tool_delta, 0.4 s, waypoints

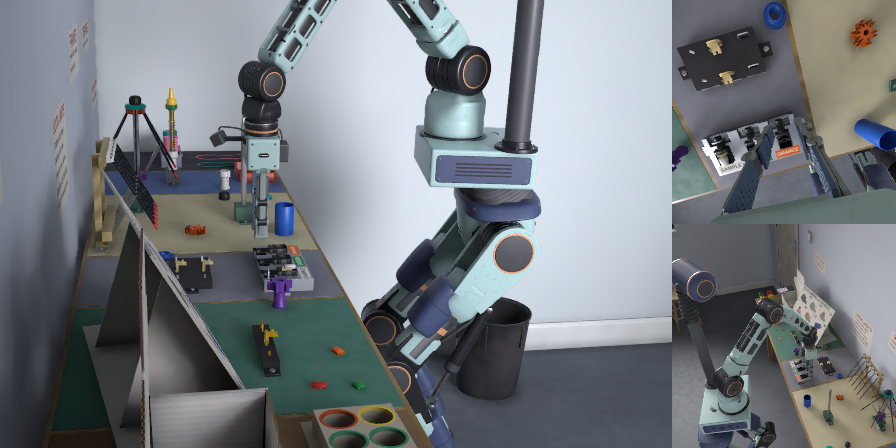R -130 503 1606, -1 100 6, -19 -6 98, 37. Base. Camera 1322, 1 30 96, 100 -4 0

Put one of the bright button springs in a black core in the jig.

R522504507507500500500 B500500500
